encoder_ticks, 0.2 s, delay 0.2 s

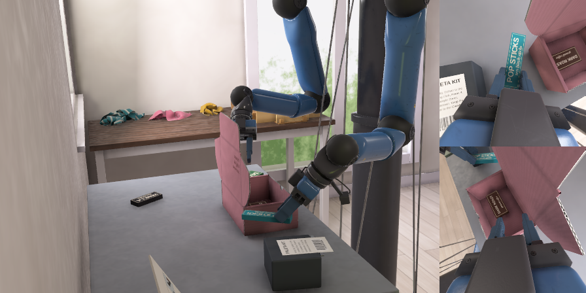R joints 8 -24 130 36 -78 -52, 389 -130 157, 50 51 -71, 72 -70 0, 40. L joints 12 0 101 37 -85 -66, 510 168 100, 36 -54 -76, -83 -55 -1, 32. Torso joints 805. Base. Camera 1384 1047 622, -59 -76 -27, -78 62 -5
2137,1772,3530,2453,1163,1452,40,2181,2051,3194,2468,1086,1292,32,805,0,0,2048

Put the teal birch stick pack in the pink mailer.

2139,1773,3530,2453,1162,1452,40,2154,2111,3181,2519,856,1088,27,804,0,0,2048
